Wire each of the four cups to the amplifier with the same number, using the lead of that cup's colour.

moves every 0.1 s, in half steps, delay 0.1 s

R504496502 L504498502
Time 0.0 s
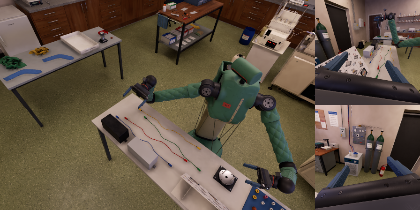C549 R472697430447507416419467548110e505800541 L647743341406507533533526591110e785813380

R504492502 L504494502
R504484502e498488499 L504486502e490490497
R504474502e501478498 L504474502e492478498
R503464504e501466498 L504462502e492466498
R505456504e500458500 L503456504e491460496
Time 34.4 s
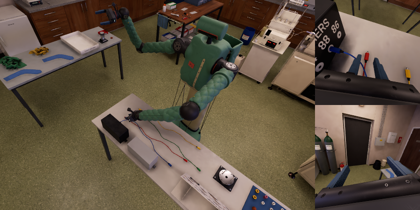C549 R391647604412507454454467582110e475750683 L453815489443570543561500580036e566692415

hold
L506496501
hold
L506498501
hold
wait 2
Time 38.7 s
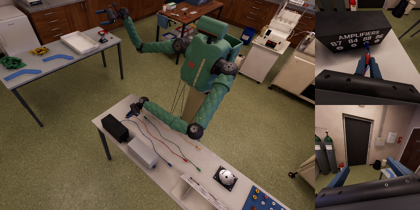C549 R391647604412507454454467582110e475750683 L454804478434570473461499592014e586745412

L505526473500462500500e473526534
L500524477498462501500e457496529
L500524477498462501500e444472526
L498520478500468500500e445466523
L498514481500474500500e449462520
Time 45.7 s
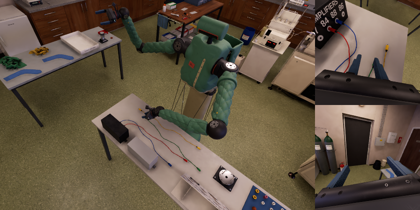C549 R391647604412507454454466582110e475750683 L492804486441573535552501586036e605703391

Re496498498 L530524522500532497500e427424530
L520526520499526498500e414424540
L510520515500518500500e426444538
L506522513500512500500e441472531
L505520509e457494523
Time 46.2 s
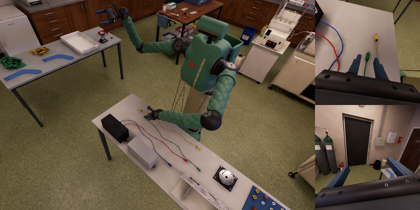C549 R391647604412507454454467582110e475750683 L498811491453573549572501569036e593689396

L499508508e470500516
L502512506e474506513
Le476498514
L502500503
L505504503
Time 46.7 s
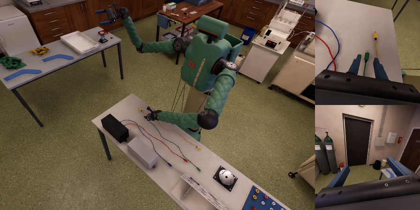C549 R391647604412507454454466582110e476750682 L497814493454573550574501567036e590690398

hold
hold
hold
hold
L496510508
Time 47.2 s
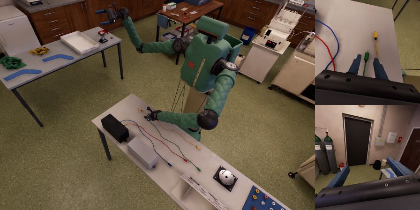C549 R391647604412507454454467582110e475750683 L498815493454574550574500567036e590691398

L490524516
L489530519502500499500
L490530516
L493526511
L498522507
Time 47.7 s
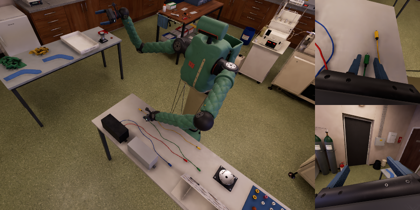C549 R391647604412507454454467582110e475750683 L494822497455574551574499567036e586697400

L502514503
L503508500
hold
hold
L504498502500500500464
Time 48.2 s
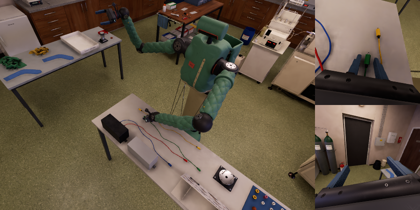C549 R391647604412507454454467582110e475750683 L494825497455573550574500567036e586702401

hold
hold
hold
hold
hold
hold
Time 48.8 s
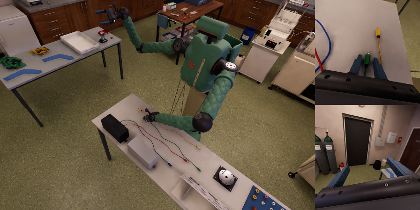C549 R391647604412507454454467582110e475750683 L494825497455574550574499567022e586702401

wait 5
L502498503
hold
hold
hold
L503484500500496500500
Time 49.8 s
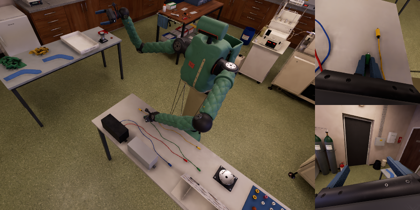C549 R391647604412507454454467582110e475750683 L494825497455574550574499567014e586702401

L502472499500492500500
L500466497500484500500
L498466494501478502500
L495464491500470503500
L490462487500466503500
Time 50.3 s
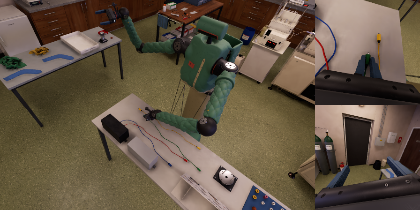C549 R391647604412507454454467582110e475750683 L493819497450574545566499575014e595709396

L488460484500464500500e545570495
L485460481500464500500e528550501
L482464481498464501500e518548506
L480466478500462503500e510546510
L479470473501462502500
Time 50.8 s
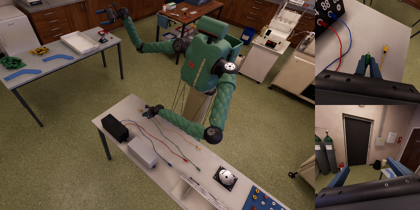C549 R391647604412507454454467582110e475751682 L489809492438574526539500592014e609727394

L478474469500464500500
L475478469498464501500
L475482469498464501500e481530518
L474486467500464500500e476526519
L474490467500464500500e472522519
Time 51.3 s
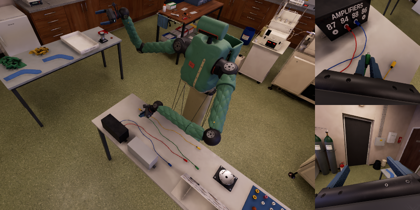C549 R391647604412507454454467582110e475750682 L482804484432573504506500600014e609736397

L474496467498464501500e469524522
L474502467498464501500e469528525
L476504466498464501500e470532526
L477506467500464500500e465528527
L480512468500464500500e464526528
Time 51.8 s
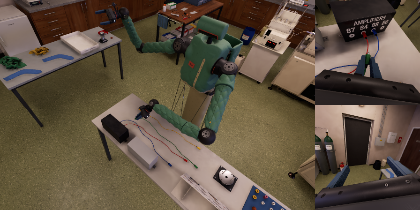C549 R391647604412507454454467582110e475750682 L474803475435573481472500596014e603743402

L478514469498464501500
L481516469498464501500
L482518471500464500500
L484520470500464500500e459524535
L485522474498466501500e452504530
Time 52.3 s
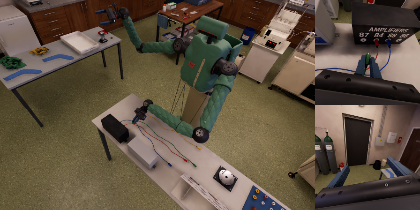C549 R391647604412507454454467582110e475750683 L468808467445574461442500581014e596750409

L486522476498470501500e449484522
L485520478500480500500e451472516
L484518477500488500500e461466508
L484516477e472478507
L487510480
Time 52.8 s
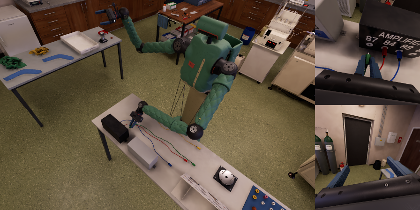C549 R391647604412507454454467582110e475750682 L463815460455573449425500566014e586746413

L493506488
L498498494
L500498497
hold
hold
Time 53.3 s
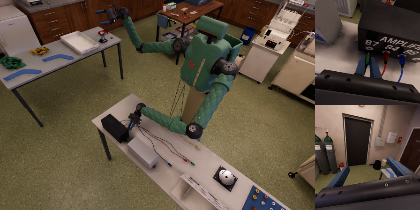C549 R391647604412507454454467582110e475750683 L460817457455573448425500566014e585745413

hold
hold
L498496494
L493496491
L493496491
L494496492
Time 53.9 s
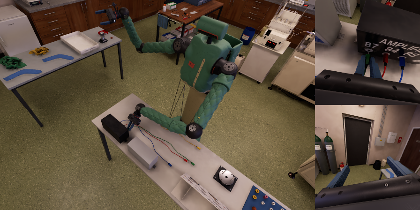C549 R391647604412507454454467582110e475750683 L459817455455573448425500566014e584745413

L494496492
L495496491
L493494488
L488496481
L484498480
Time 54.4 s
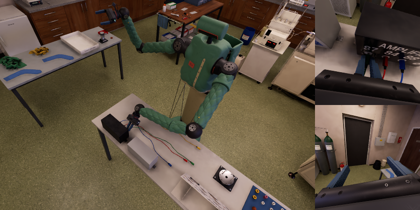C549 R391647604412507454454467582110e475750683 L457817454456574449425501566014e584744414

L481496476
hold
hold
L494496489
L499496496
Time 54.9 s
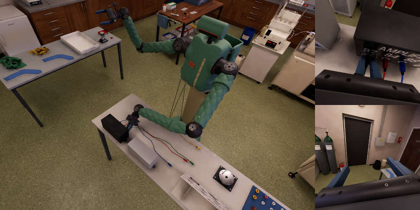C549 R391647604412507454454467582110e475750683 L457817453456574449425501566014e584744414

L502496499
L504496502
hold
hold
hold
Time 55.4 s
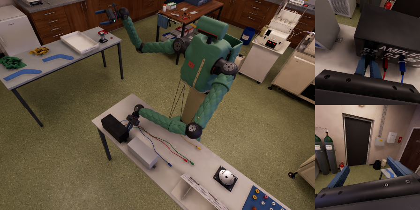C549 R391647604412507454454467582110e475750682 L457817453455573449425500566014e584745414

hold
hold
L504494502
hold
hold
L504494502500500500522
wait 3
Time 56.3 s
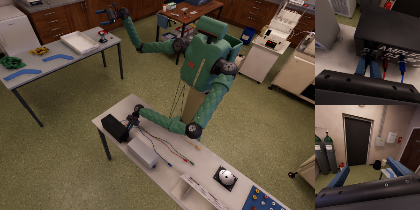C549 R391647604412507454454467582110e475750683 L457817453455573449425500566020e584744414

hold
hold
L507492505500502500500
L514480514500506500500
L520472522500512500500e501484492
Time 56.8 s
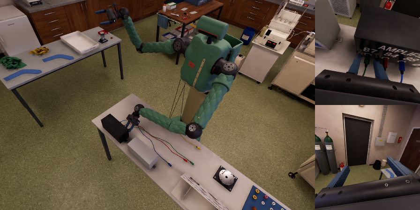C549 R391647604412507454454467582110e475750683 L457816454455573449425501566036e584744413

L522470528500520500500e506478485
L524470534500528500500
L528472542500534500500
L530470545501538502500
L531474546501538502500
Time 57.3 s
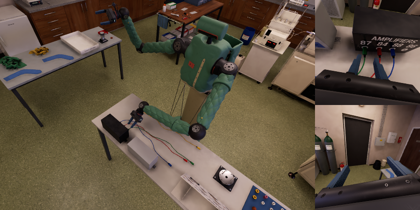C549 R391647604412507454454467582110e475750683 L463809462446573459440501580036e589739408

L531478549500536500500e515476483
L531480552500536500500e510472484
L530482551500538500500e512476486
L534486552502538499500e512476486
L535486554502538499500e509478488
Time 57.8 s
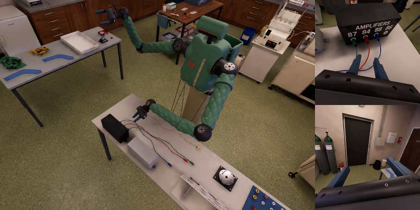C549 R391647604412507454454467582110e475751682 L470804475435573480471501596036e595732402

L532488554501538502500e505478491
L533494555501538502500e502478493
L533494555500538500500e496476495
L532498556500536500500e490476497
L530502558500538500500e486478501
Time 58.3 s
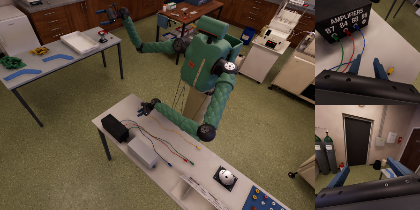C549 R391647604412507454454467582110e475750682 L478802489432573504506500600036e598726399

L529504559502538499500e480474503
L527508557502536499500e475472504
L525514557501536502500e466468509
L519520556501538502500e456464515
L514524550500536500500
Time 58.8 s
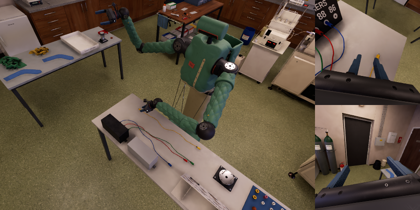C549 R391647604412507454454467582110e475750682 L485805505437573527539500592036e594720399

L508524539500530500500
L504522530500522500500
L500522523500512500500e474512518
L497518515500506500500e486526514
L499514511e487522513
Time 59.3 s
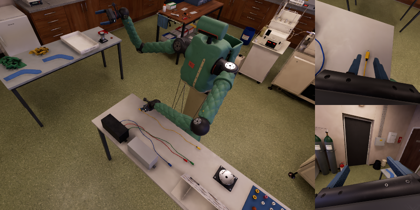C549 R391647604412507454454467582110e475750682 L486812515445573541560500580036e586716403

L498508507e484512512
L500504503
L501502502
hold
hold
